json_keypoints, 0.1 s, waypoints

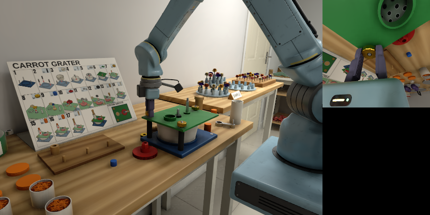R 483 194 108, 0 0 -100, -87 48 0, 25. Camera -3 691 328, 64 -72 -28, -75 -67 2
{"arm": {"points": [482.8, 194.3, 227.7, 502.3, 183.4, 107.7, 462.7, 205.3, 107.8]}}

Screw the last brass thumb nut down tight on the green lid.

{"arm": {"points": [491.8, 199.8, 227.7, 496.0, 182.0, 107.6, 487.4, 218.2, 107.7]}}
